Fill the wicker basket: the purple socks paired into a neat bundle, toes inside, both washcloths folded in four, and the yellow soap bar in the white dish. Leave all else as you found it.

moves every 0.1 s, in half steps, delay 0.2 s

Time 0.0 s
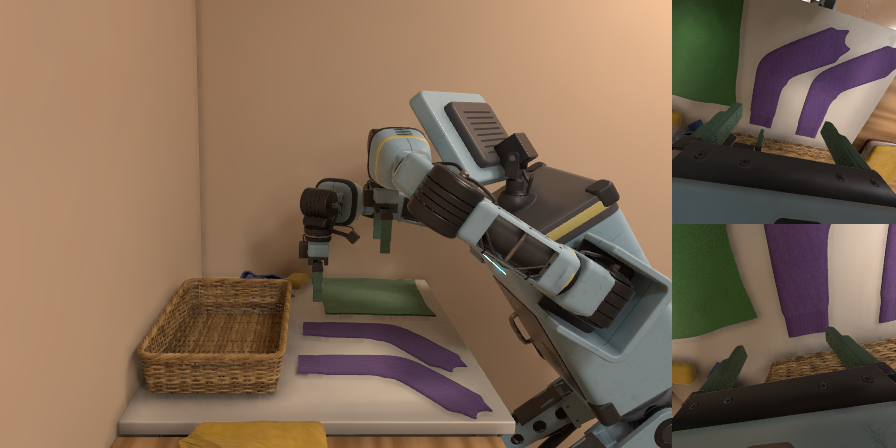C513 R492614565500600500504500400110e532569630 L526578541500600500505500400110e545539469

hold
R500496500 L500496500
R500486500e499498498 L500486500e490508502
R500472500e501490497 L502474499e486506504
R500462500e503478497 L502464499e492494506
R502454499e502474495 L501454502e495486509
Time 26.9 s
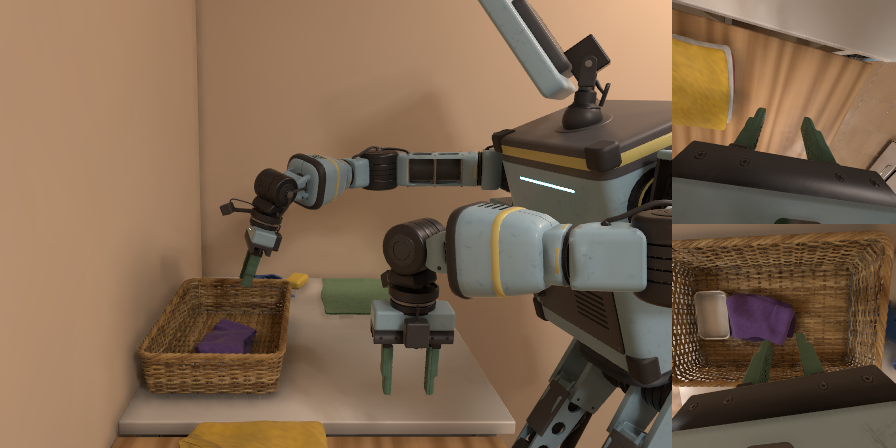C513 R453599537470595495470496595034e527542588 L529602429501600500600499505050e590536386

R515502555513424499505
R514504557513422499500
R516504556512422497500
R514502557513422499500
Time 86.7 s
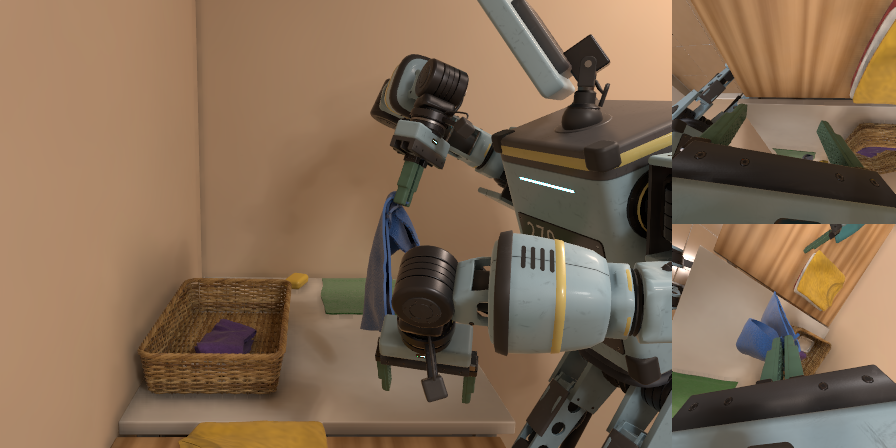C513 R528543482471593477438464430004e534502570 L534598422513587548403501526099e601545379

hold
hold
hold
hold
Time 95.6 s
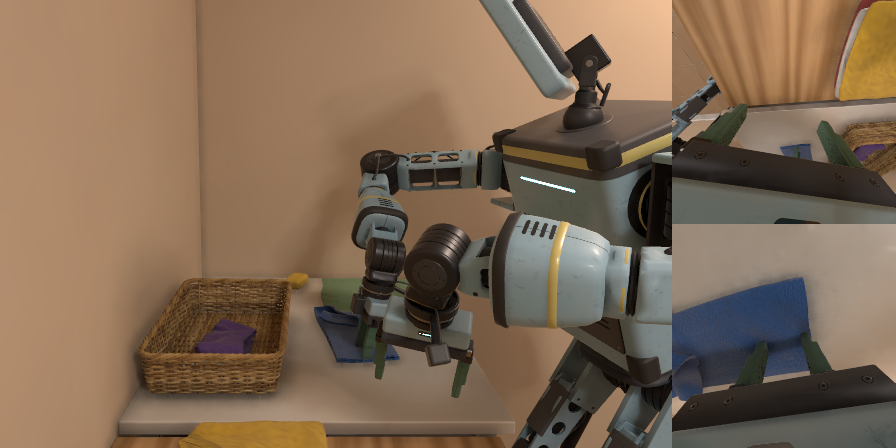C513 R518632523482598497518500402046e529545594 L532598427499594534403490523099e602542378

R504514505502502499490
R504512505501500497490
R504512505499500498490
R502512504500500500490
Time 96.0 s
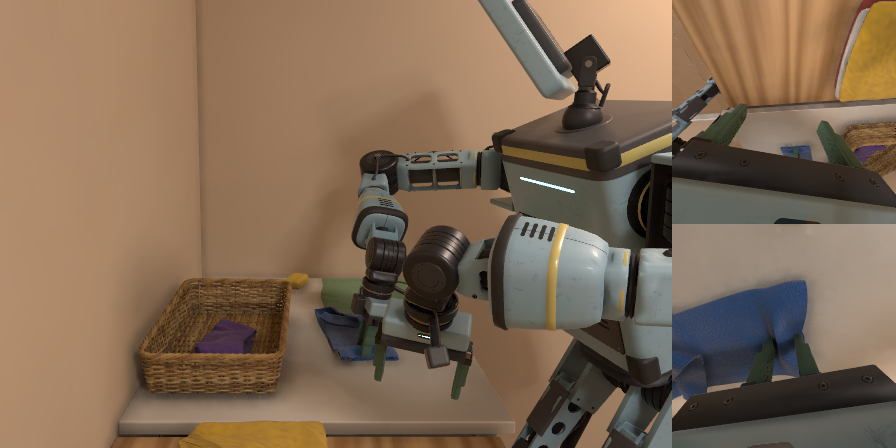C513 R518632523483598497517500402028e529545594 L532599427499594534403491523099e602543378

R502512504502500499491
R502512504502500499494
R502512504501500497494
hold
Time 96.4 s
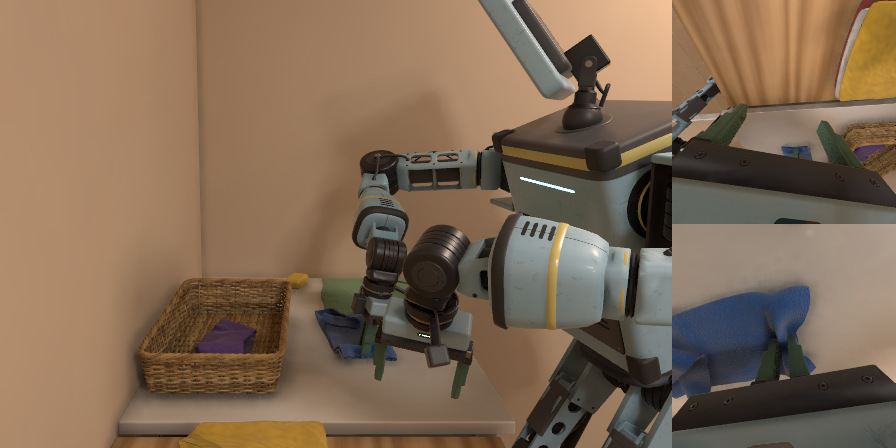C513 R518632523483598497518500402012e529545594 L532598427499594534403490523099e602542378

hold
R500462511500504500500
R501424522500506500500
R498402525500506500500
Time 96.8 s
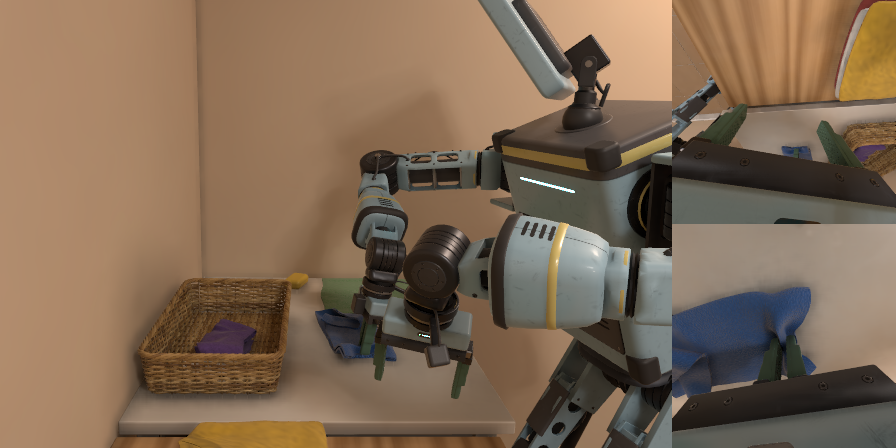C513 R518632523483599497518500402009e529545594 L532598427499594534403490523099e602542378

R500400526502506499500
R499398529500506500500
R498402536500504500500e522446545
R497406543502504499500e526446550
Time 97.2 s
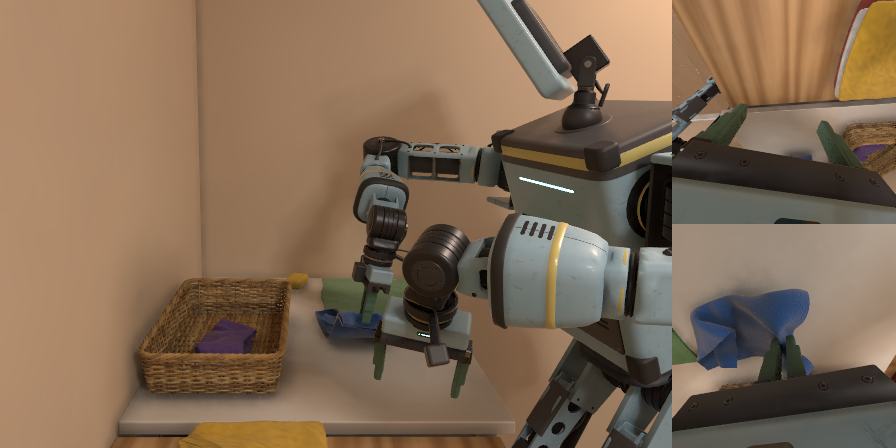C513 R518613528483599498514500401008e531535602 L532598427499594534403490523099e602542378

R498408546502506499500e529452548
R501410552500506500500e535460552
R497410554500504500500
R498412555502504499500
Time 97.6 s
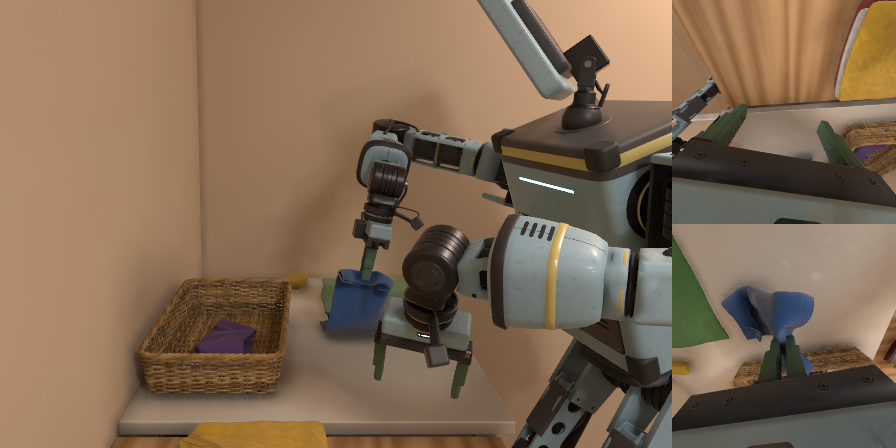C513 R518592537483599498510500401008e536524612 L532598427499594534403490523099e602542378

R499412553502506499500
R499410553500506500500
R497418549500506500500
R498450531e522480517
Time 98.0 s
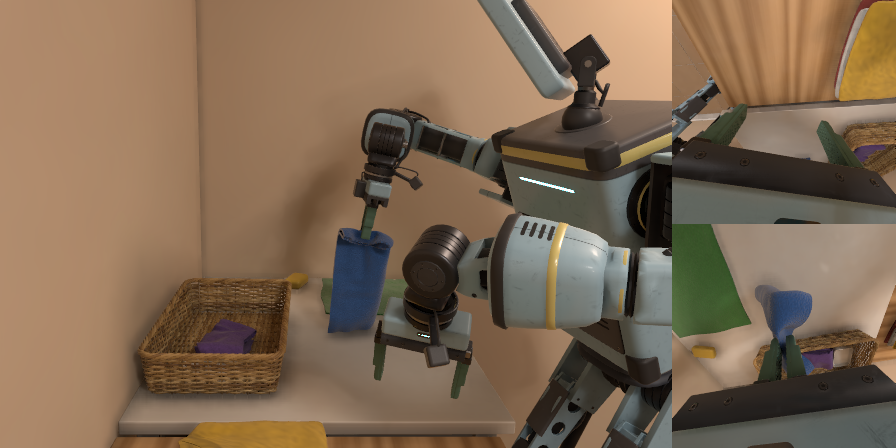C513 R518572549483598499507500400008e545517624 L532598427499594534403490523099e602542378

Re509488505
R500500500502500499500
R499500498
hold
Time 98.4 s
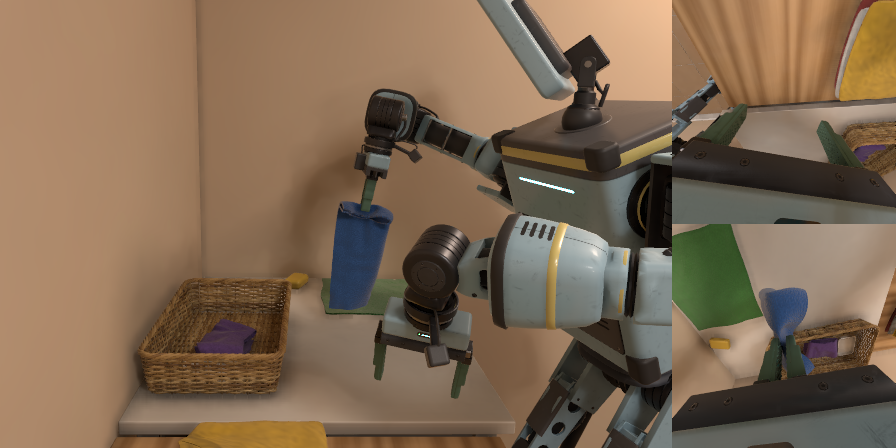C513 R518561556482598499505500400008e550514629 L532598427499594534403490523099e602543378

hold
hold
hold
hold
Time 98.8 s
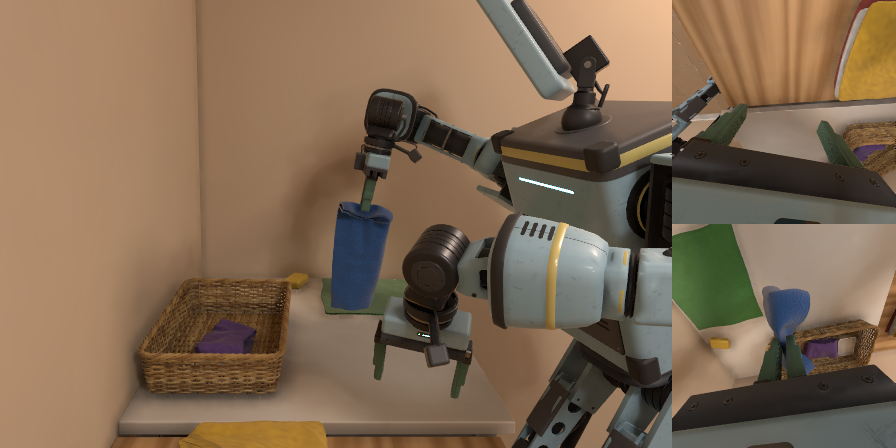C513 R518561555483599499505500400008e550514628 L532598427499594534403490523099e602543378

hold
hold
hold
hold
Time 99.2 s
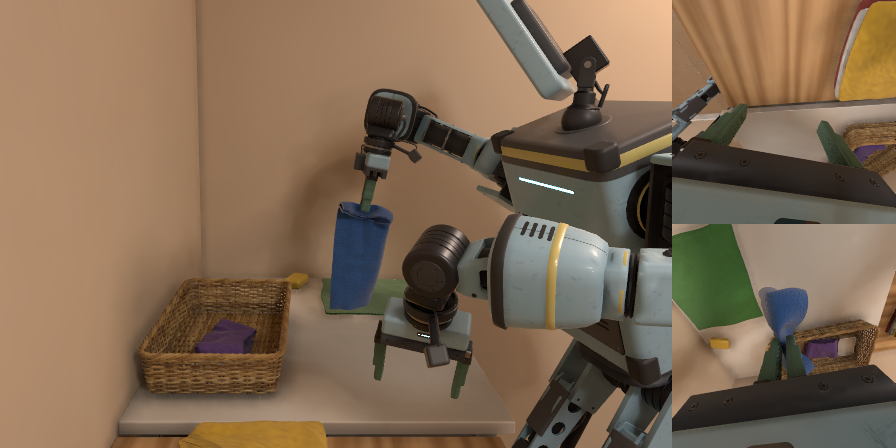C513 R518561555483599499505500400008e550514628 L532598427499594534403490523099e602543378

hold
hold
hold
hold
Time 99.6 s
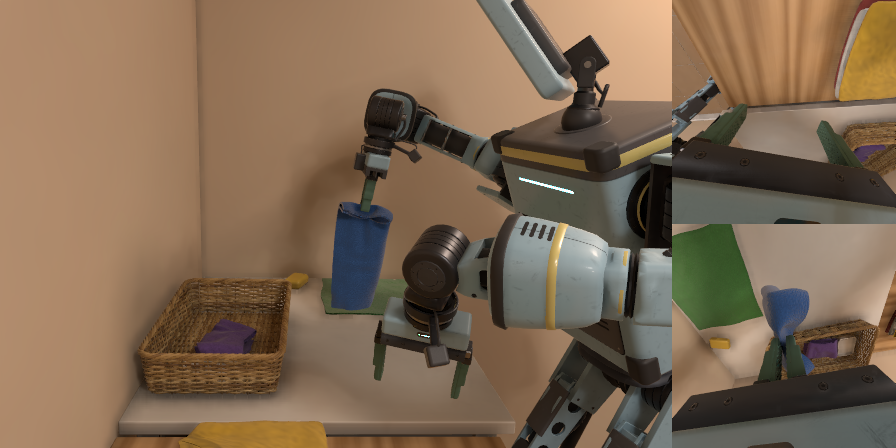C513 R518561555483599499505500400008e550514628 L532598427499594534403490523099e602543378

hold
hold
hold
hold
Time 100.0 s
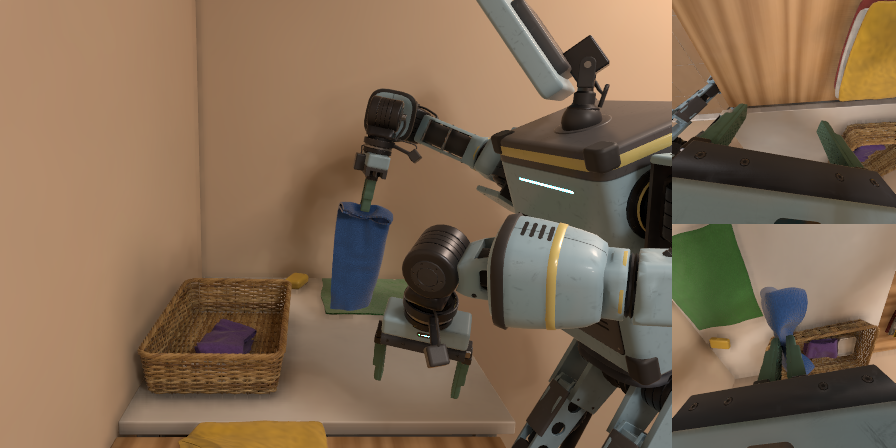C513 R518561555483599499505500400008e550514628 L532598427499594534403490523099e602543378

hold
hold
hold
hold
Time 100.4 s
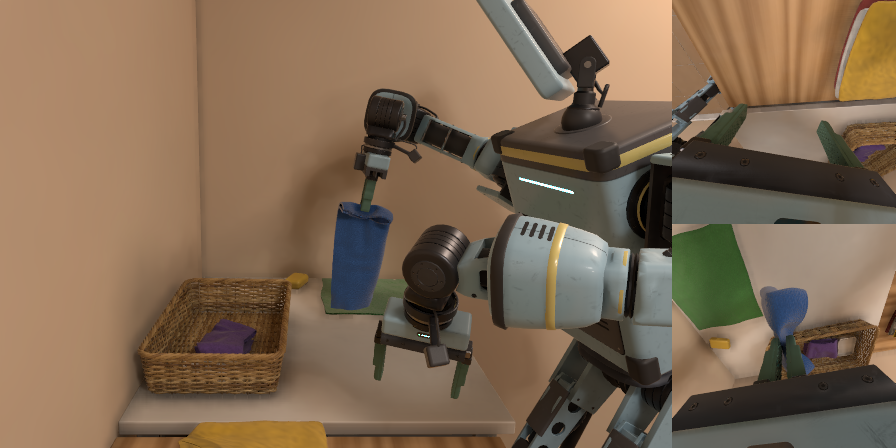C513 R518561555483599499505500400008e550514628 L532598427499594534403490523099e602543378

hold
hold
hold
hold
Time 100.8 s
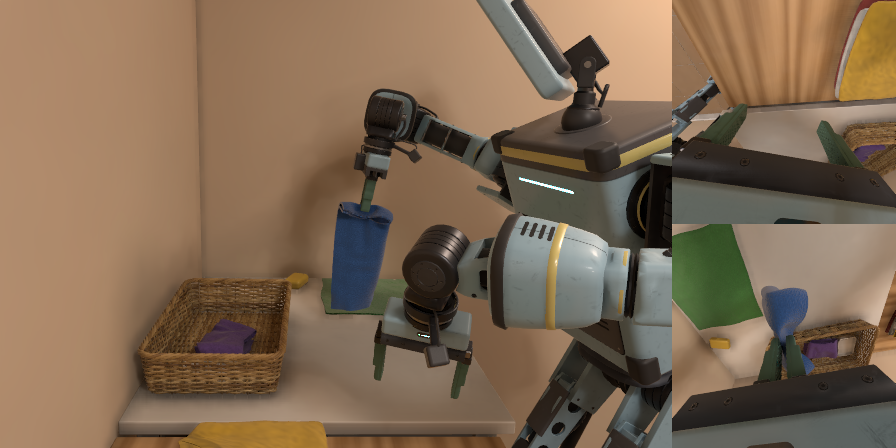C513 R518561555483599499505500400008e550514628 L532598427499594534403490523099e602543378

hold
hold
hold
hold
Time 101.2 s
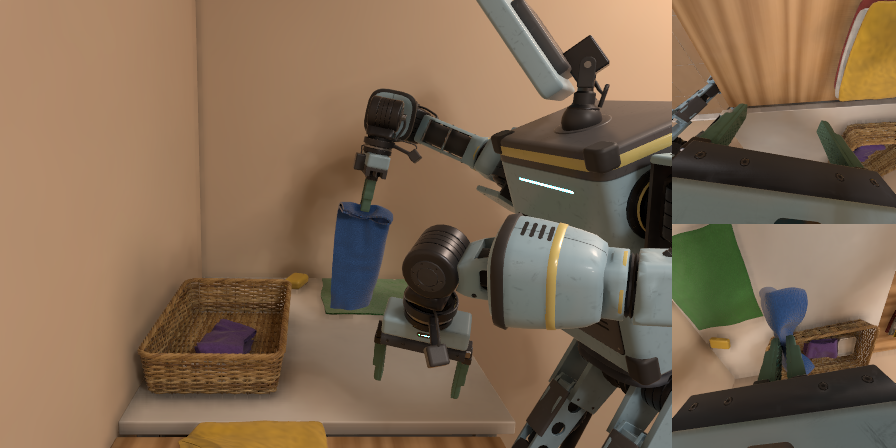C513 R518561555483599499505500400008e550514628 L532598427499594534403490523099e602543378

hold
hold
hold
hold
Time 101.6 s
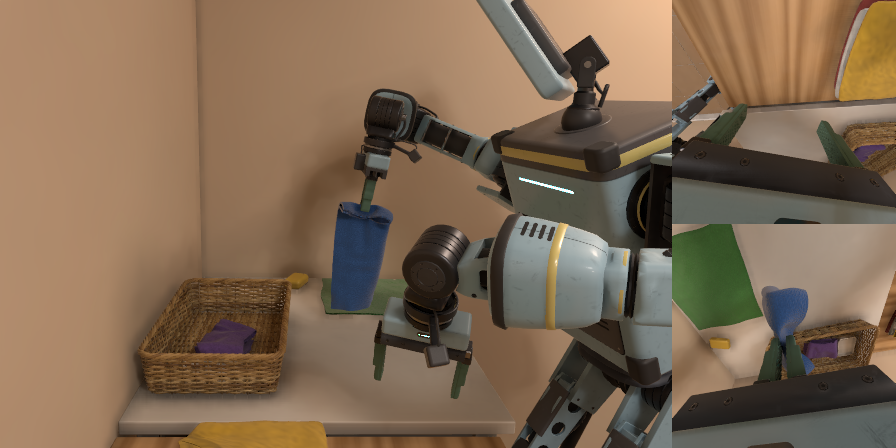C513 R518561555483599499505500400008e550514628 L532598427499594534403490523099e602543378

hold
hold
hold
hold
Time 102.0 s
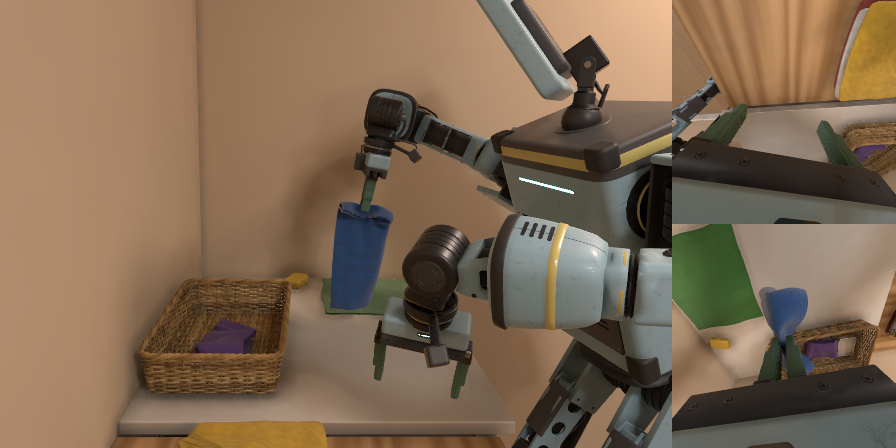C513 R518561555483599499505500400008e550514628 L532598427499594534403490523099e602543378

hold
hold
hold
hold
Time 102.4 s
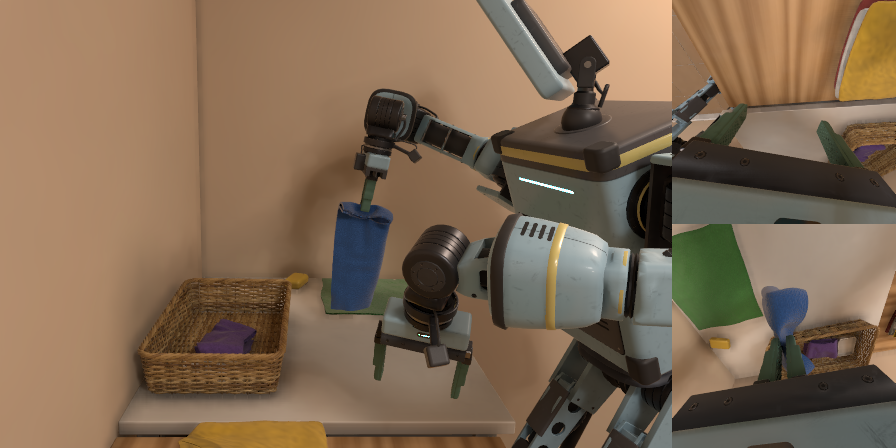C513 R518561555483599499505500400008e550514628 L532598427499594534403490523099e602543378

hold
R500496474498534496500
R501494447497568493500
R503494436497580493500
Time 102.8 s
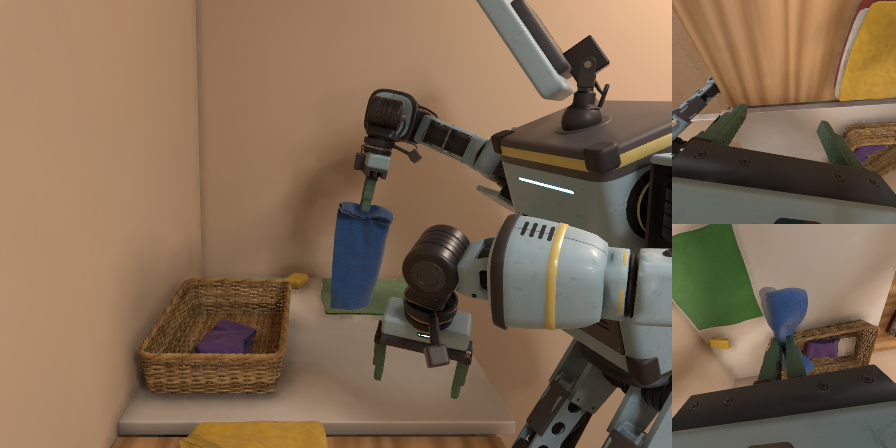C513 R518561555483599499505500400008e550514628 L532598427499594534403490523099e602543378

R503494436497578493500e468470431
R502494438495578493500e475468430 L500500500
R503494440496580495500 L502500499
R504496439496580495500 L501500497
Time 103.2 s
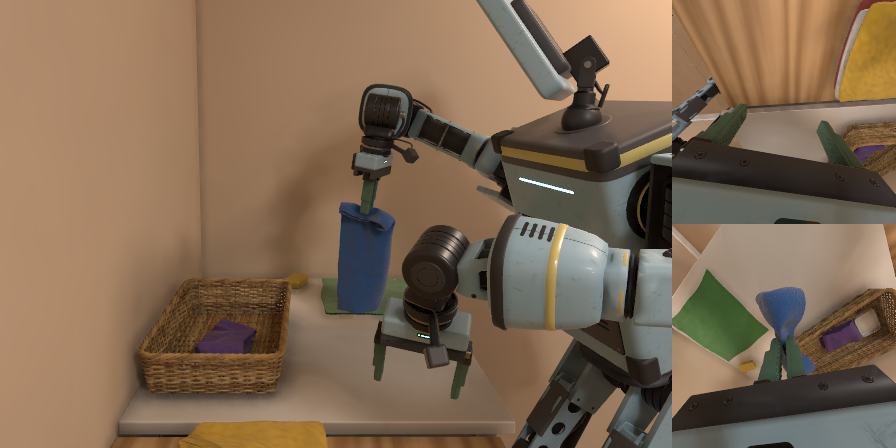C513 R518560543490599505453499412008e542508614 L531598427499594534403491523099e602543378

R504498437495580498500 L500500496
R504500437493578499500e489482444 L499500494
R504500437493578499500e494478446 L499500494
R503498440494580501500 L500500496
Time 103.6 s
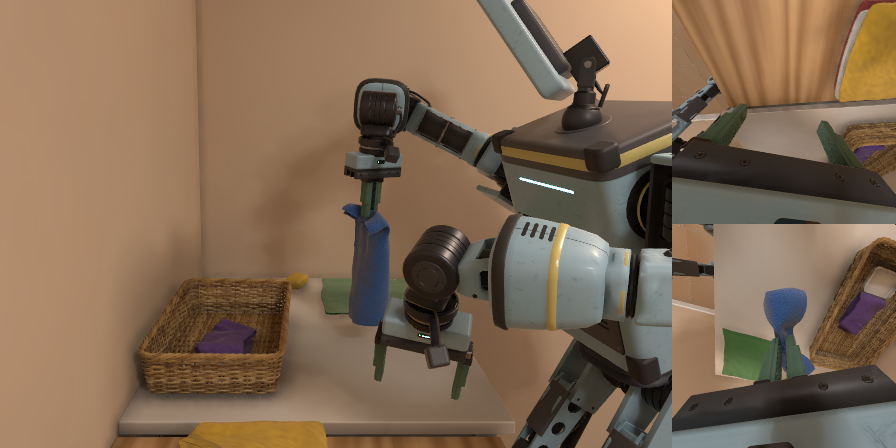C513 R519559529497600506411500454008e538504601 L532599426499594534403491523099e603543378

R503500440496580502500 L500500496
R503502440496580502500 L499498494
R504504444496580502500 L501500491
R503506446496578502500e504484453 L501500493
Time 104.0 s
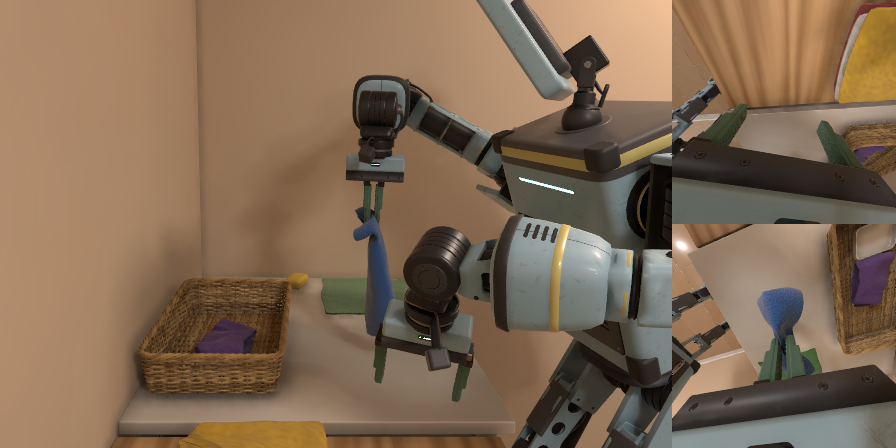C513 R519559516500600503401499511008e537500589 L532598425499594534403491524099e603543378

R502506449496578502500e507480451 L500500496
R503508451498580501500e509482450 L500500496
R502510454498580501500e509486450 L499502494
R502510454500580500500 L501500493
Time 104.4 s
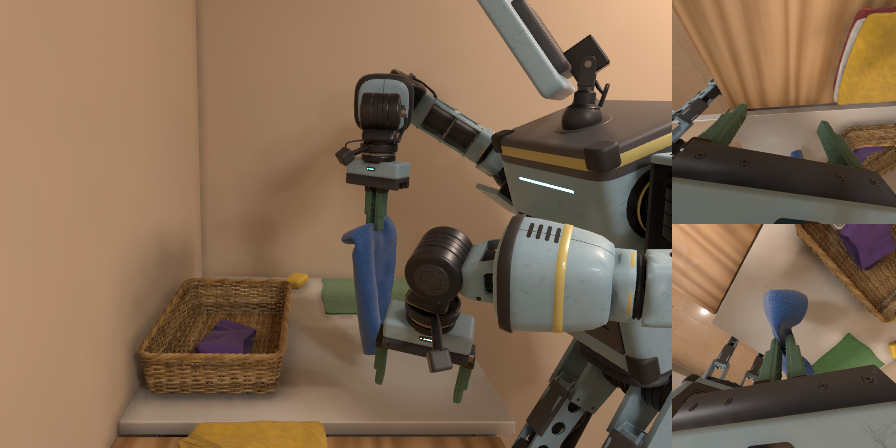C513 R520560504500600501424500565008e537496577 L532598424499594534403490523099e604542378

R503510457500576500500 L500498496
R503524471500562500500
R500540489501546497500 L500500504
R499556513499524494500 L500500515
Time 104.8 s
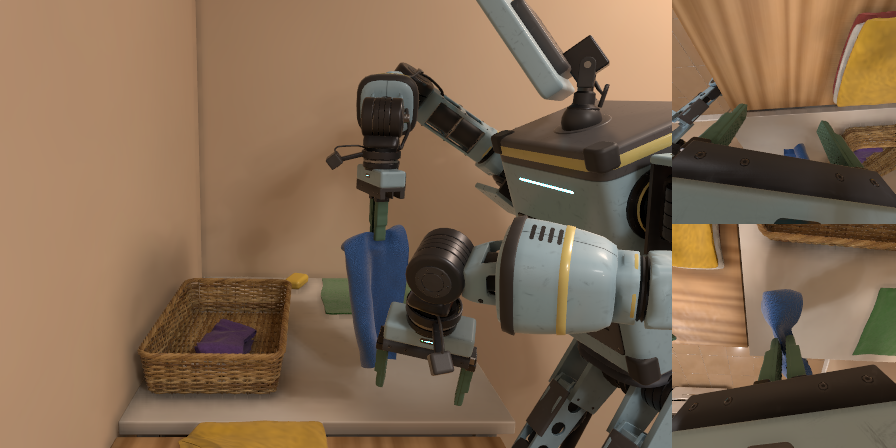C513 R520562494501600501473500596008e539494566 L532598422499594534403490523099e604543377

R497568534499508492500 L498502525498502501495
R496572552501502493500 L495502539496500500500
R496568563501500493500 L494502548494500501490
R496566567499500494500 L495504554494500501500
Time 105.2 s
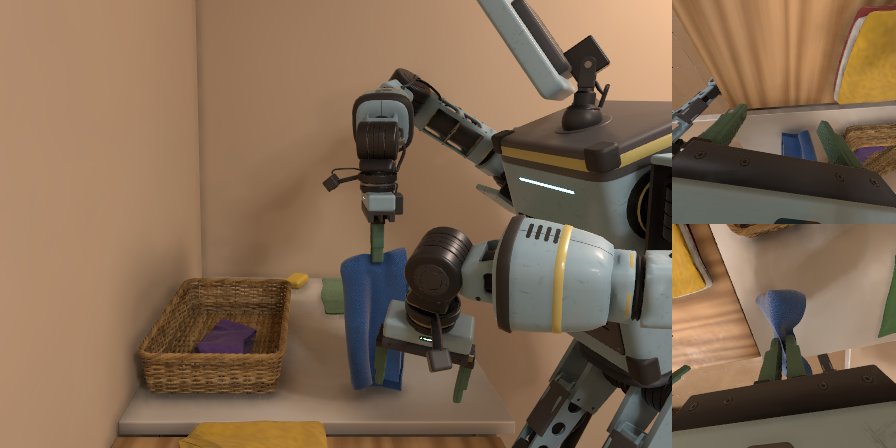C513 R520574495505600500495500600008e537498567 L532599425499594533403490524098e603543378

R497566569499500494500e490522552 L495504559493500499495
R497564569501500493500 L496504561493500499500
R497562569501500493500 L495504559491500499495
R497564569499500494500 L495506563491500499500
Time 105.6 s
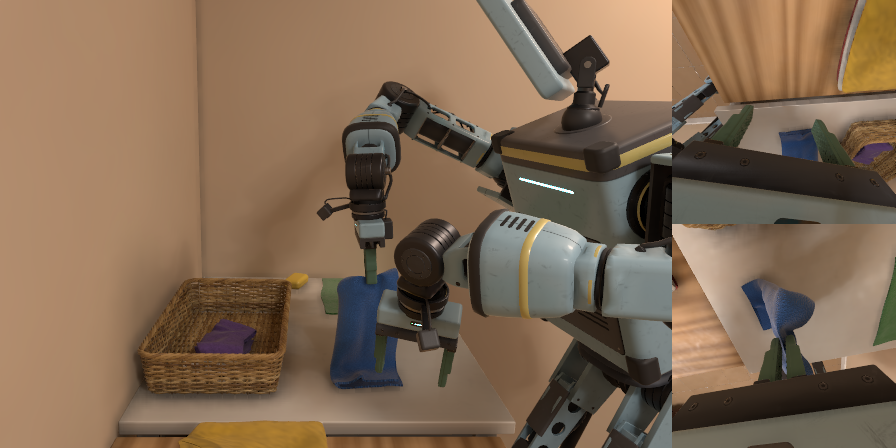C513 R519589510510600501495500600008e533504577 L530599437499596529403492524083e596543382

R497564569500502496500e491550560 L493506566491500499497e453492538
R496564571500502496500e494558561 L492508569491500499500e449492544
R496564571e499562564 L492508573491500499496e450494545
R497564569501500497500e503562562 L494512572491500499500
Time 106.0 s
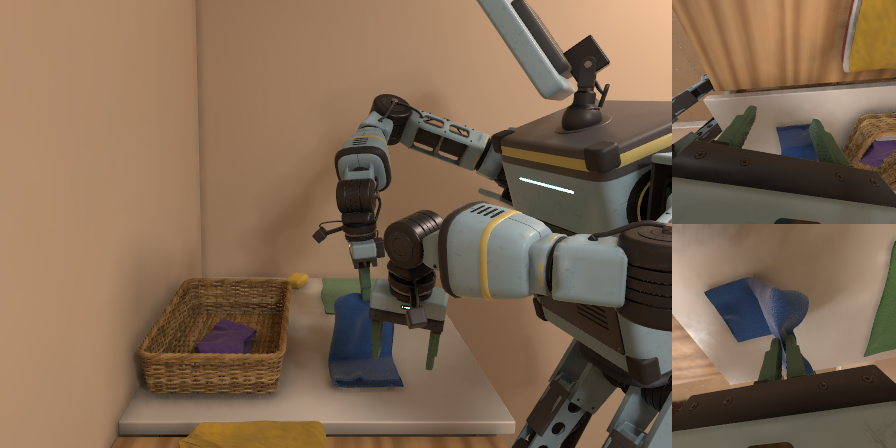C513 R519603525514599501495500600008e531513589 L529601451500598522403494525075e587542389

R496560563501500497500e507560556 L493508570491500499495
R497560560e509550546 L492508569491500499500
R497556554e510540539 L491506565492500501494
R497554549e511542537 L492506562492500501500
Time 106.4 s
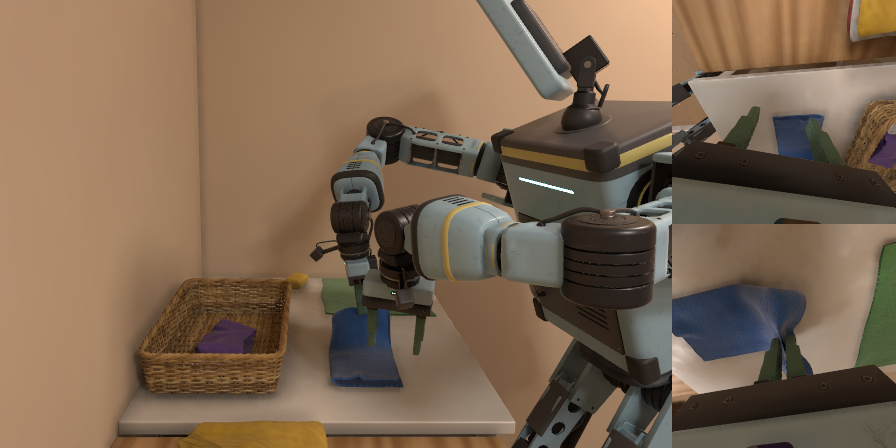C513 R518617540517599501495500600008e532526603 L527603466500599515403496525066e576541400

R497550543e512542532 L494506557494502501500
R498528525500500500500 L495502535496500500500
R499508509 L498502512
hold
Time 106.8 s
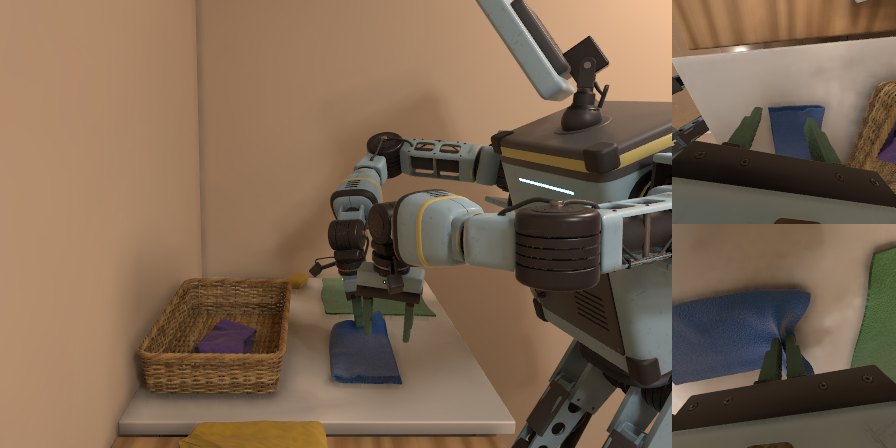C513 R517629551517599501495500600008e534536611 L525604480500600509403498526060e567541412

hold
hold
L500500500
R500502500500500500538 L502498484500496500500
